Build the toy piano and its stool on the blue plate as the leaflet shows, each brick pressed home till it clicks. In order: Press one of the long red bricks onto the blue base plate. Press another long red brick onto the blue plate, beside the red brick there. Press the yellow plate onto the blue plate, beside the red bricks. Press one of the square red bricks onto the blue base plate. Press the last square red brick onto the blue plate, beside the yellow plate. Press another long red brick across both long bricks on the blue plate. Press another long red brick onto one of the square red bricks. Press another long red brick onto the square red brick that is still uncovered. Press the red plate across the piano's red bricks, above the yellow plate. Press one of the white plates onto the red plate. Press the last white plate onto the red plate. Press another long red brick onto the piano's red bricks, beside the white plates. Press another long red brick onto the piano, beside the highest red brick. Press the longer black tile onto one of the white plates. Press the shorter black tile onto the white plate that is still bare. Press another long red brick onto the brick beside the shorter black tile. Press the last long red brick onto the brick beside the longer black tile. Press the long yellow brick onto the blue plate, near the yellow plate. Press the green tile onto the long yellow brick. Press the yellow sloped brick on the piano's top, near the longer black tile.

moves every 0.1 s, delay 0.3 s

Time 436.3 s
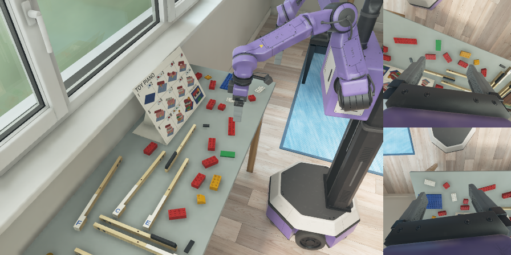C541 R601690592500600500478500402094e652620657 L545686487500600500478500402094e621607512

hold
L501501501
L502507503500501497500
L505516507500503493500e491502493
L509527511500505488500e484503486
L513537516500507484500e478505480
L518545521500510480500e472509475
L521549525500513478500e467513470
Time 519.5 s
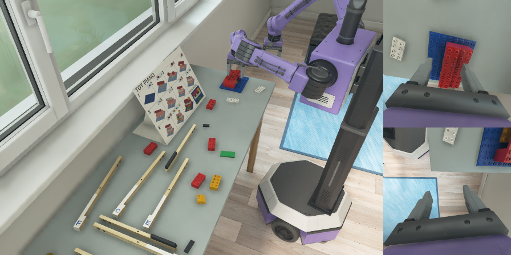C541 R609730655500600500402500519070e678631672 L558741630500600501406500534065e556659550

L493510438499492499500
L495516458499494499500
L497519476499496500500
L499515489499497500500
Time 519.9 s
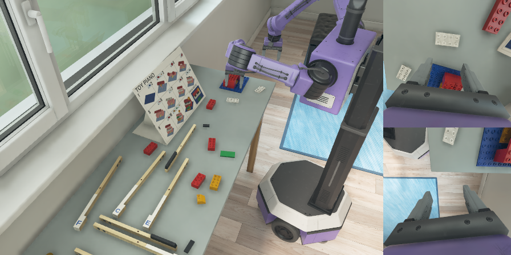C541 R609730655500600500402500519070e678631672 L554742605500600501403500523065e548654528

hold
hold
hold
hold
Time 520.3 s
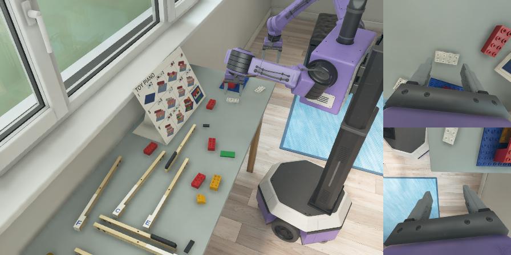C541 R609730655500600500402500519070e678631672 L554747599500600500402500519065e547655524

L500509500e498509500
L501517500
L501522499
L501521500
L500516500
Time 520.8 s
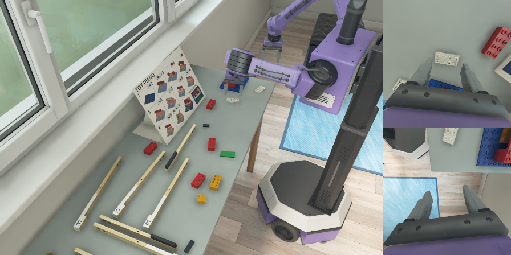C541 R609730655500600500402500519070e678631672 L554748599500600500402500519065e547657524

L501510500
L500505500
hold
hold
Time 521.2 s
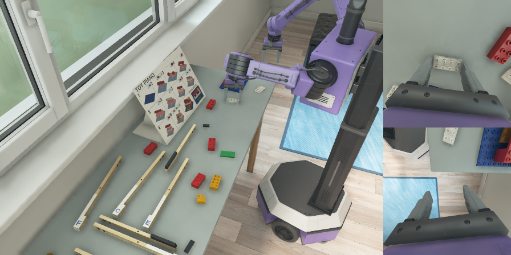C541 R609730655500600500402500519070e678631672 L554755599500600500402500519065e547660526

L500500500500500500460
L500500500500500500460
L500499500500500500460
L500500500500500500490
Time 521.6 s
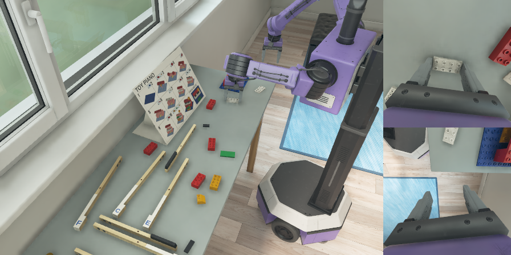C541 R609730655500600500402500519070e678631672 L554756599500600500402500519065e547660526

L500499500500500500490
L500492500500500500490
L500483501500499500500
L501469506500493500500
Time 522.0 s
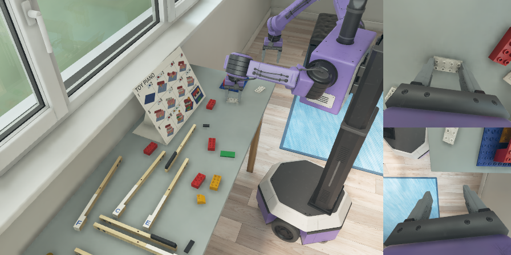C541 R609730655500600500402500519070e678631672 L554755599500600500402500519056e547660526

L501461514500484500500e505480504
L502462529500468500500e510478521
L503470542499454500500e514482537
L504480552500444500500
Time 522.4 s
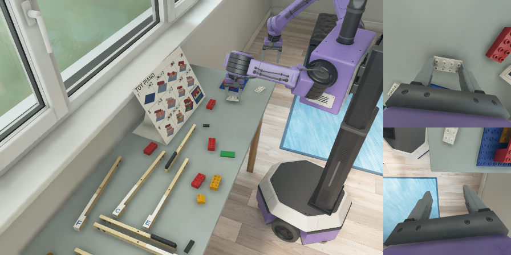C541 R609730655500600500402500519070e678631672 L554749600500600500401500515056e548655526

L505486556500441500500
L505491554501443500500
L504494550501447500500e525500547
L503498540501457500500e521504537
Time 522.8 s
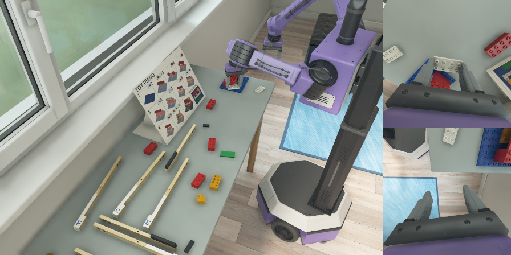C541 R609730655500600500402500519070e678630672 L555739614500600499407500463056e554649540

L502502530501468500500e515508527
L501505519501478500500
L501507511501485500500
L501507505500491500500
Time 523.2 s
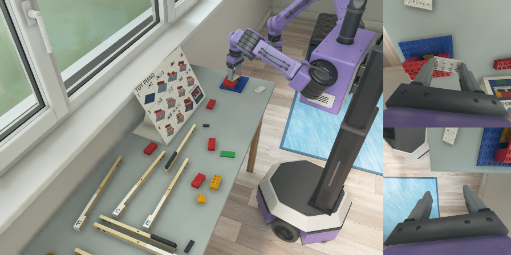C541 R609730655500600500402500519070e678631672 L557737629501600499439500421056e560649552

L500505502500494500500
hold
L500502500500498501500
hold
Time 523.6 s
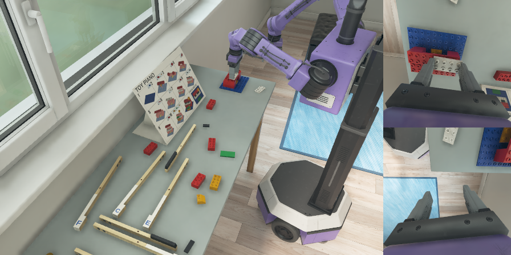C541 R609730655500600500402500519070e678631672 L557739634501600500458500409056e563651557

L500501500
L500500500500500500500
hold
hold
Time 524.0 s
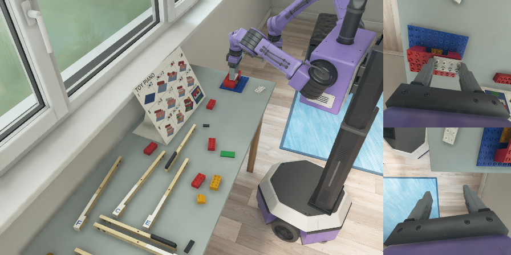C541 R609730655500600500402500519070e678631672 L557740634500600500461500408056e564651557

L500502500
L499504500
L499505500500499500500
L499505500
L500506500
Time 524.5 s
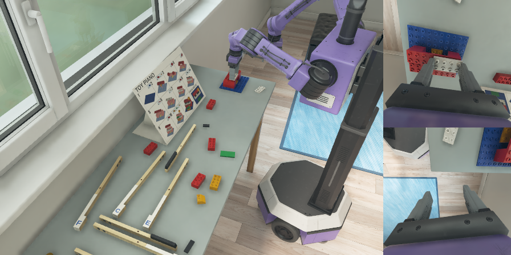C541 R609730655500600500402500519070e678631672 L557741634500600500461500408056e564652558

L500507500
L500510500
L500513500
L500516500
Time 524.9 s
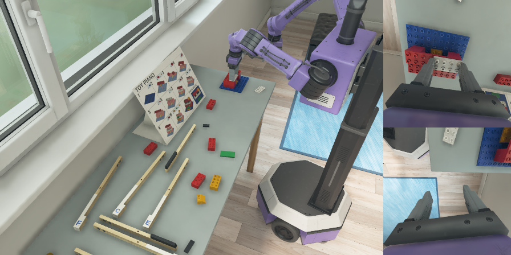C541 R609730655500600500402500519070e678631672 L557742634500600500461500408056e564652558

L500517500
hold
L500516500
hold
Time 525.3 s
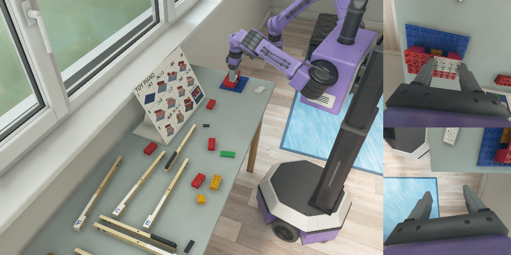C541 R609729654500600500402500519070e678630672 L557743634499600501461500408056e564653558

hold
L500508500
L500501500
L501500500
L501499500499500499510
L501499499500500499508
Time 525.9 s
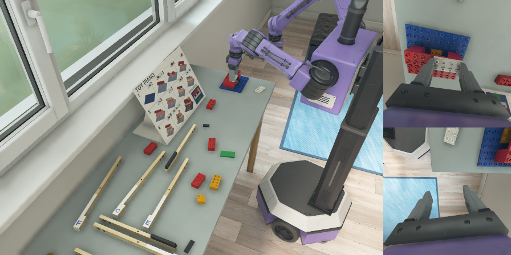C541 R609730654500600500402500519070e678631672 L557743634499600501461500408056e564652558

hold
hold
L499499500
L500494500
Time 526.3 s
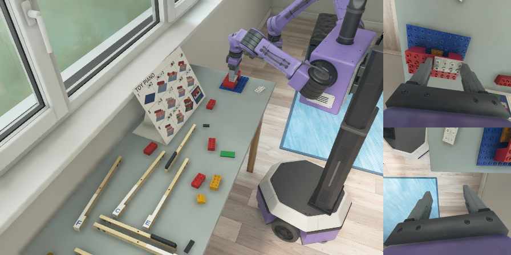C541 R609730655500600500402500519070e678631672 L557743634500600500462500408064e564652558

R500501499500500501463 L500490499500501500500e498497497
R497502494500503501500 L498489492500503500500e495493491
R493505486500506500500 L495492482499505500469e490493483
R486511472500512500500 L490496464500510500500
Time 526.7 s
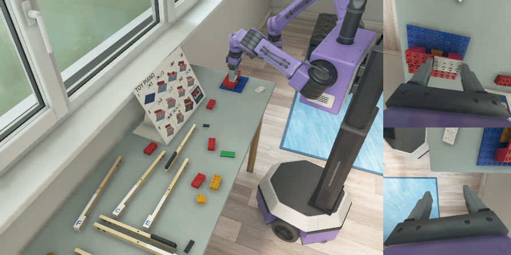C541 R609730655500600500402500519070e678631672 L557742634500600500461501408064e564651557

R480517459500518500500 L485499446500514500500
R475522446500523500500e441486463 L481500432500519500500e475484440
R472524441500525500500e433482444 L480501424500521500500e476488433
R474526444500525500500e435484434 L480501421500522500500e479493428
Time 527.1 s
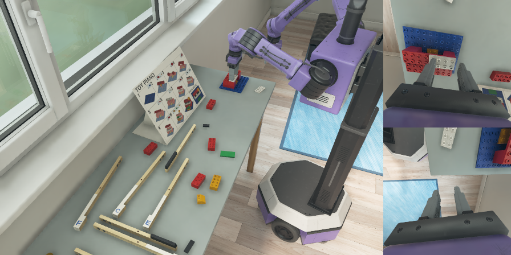C541 R606732650500600500404500528033e669628669 L555739627500600500455500411033e559647548

R477526452500522501500e444490434 L479502420499522500500e485497425
R484524467500517501500e460498450 L479501421499522500500e490502423
R491519481500511501500e475502467 L479501421499522500500e496506422
R496512493499506501500e487502483 L480501421499522500500e502511420
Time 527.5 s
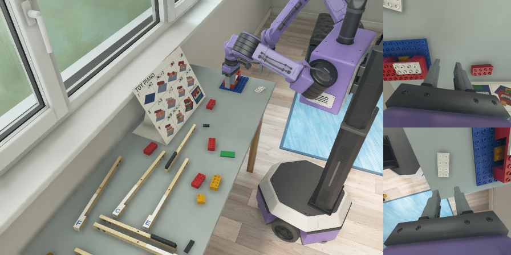C541 R597740631501600500415501553033e647623649 L547739602500600501435501424033e551644525

Re495501493 L480502421499522500500e509516420
L480502420499522500500e516522419
L479502420499522500500e523529421
R500500500 L479502420499522500500e530536424
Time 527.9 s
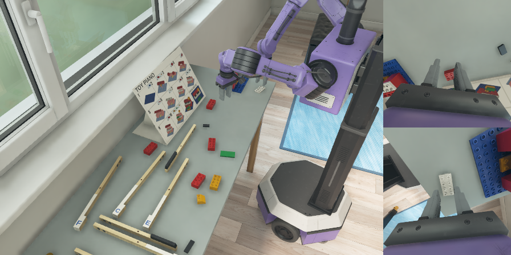C541 R594746624500600500423500564033e641624641 L540739576500600501418500443033e550647497

L479502420498522500500e537548427
L479502420498522500500
L479503420498521500500
L479503420499522500500
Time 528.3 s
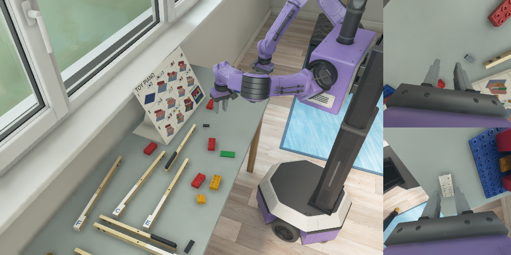C541 R594747624500600500423500564033e641624641 L533740552500600501407500463033e556654477

L479503420499522500500
L479503419498522500500
L479503418498522500500
L479503418498522500500e531534494
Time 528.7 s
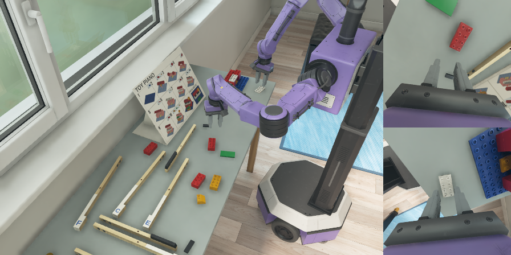C541 R593747624500600500423500564033e641624641 L525740523500600502400500491033e576681453

L479502418498522500500e525527497
L479502418498521500500e517522500
L479502420499521500500e510516502
L481506426499520500500e504513504
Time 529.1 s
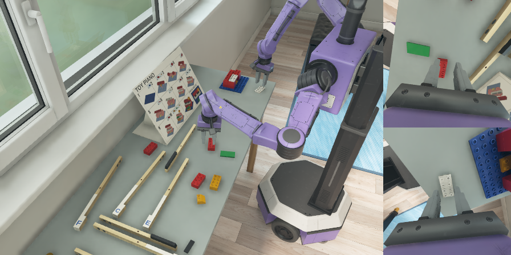C541 R594747624500600500423500564033e641624641 L517741497500600501401500517033e588694450

L484510436499518500500e500511505
L490515455499514500500e499510505
L494516473499509500500e499508504
L497512487499505500500
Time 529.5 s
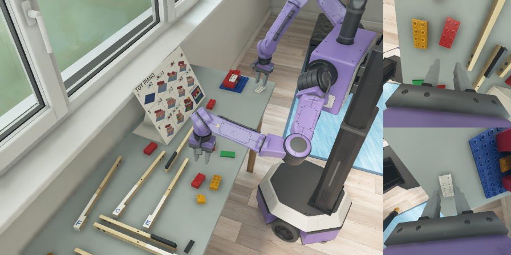C541 R594747624500600500423500564033e641624641 L511741474500600501407499537033e591698450

L499506495
hold
hold
hold
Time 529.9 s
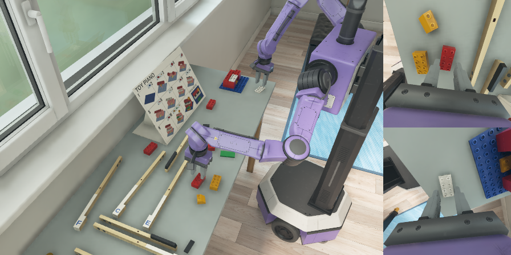C541 R593747624500600500423500564033e641624641 L508746462500600501413500549033e590701452

R500509499
R501517499e487507487 L500500500
R501522499e484508482
R500521500501501500500e484508481
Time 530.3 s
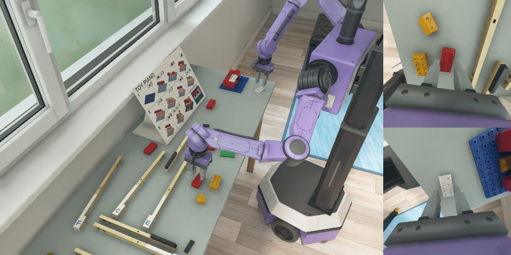C541 R593747624500600500423500564033e640624641 L508747462500600500413500550033e590701452

R500515500e489507487
R500510501e493505493
R500505501500500500500e497503497
hold
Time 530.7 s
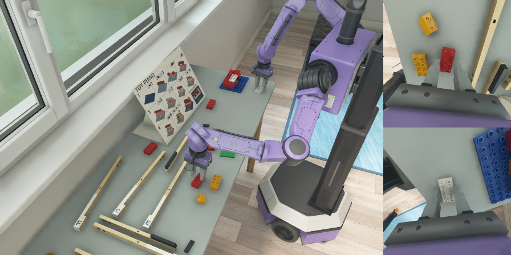C541 R594754624500600500424500564033e635627635 L507747462500600500413500550033e590701452

hold
R501500500500500500467
hold
hold
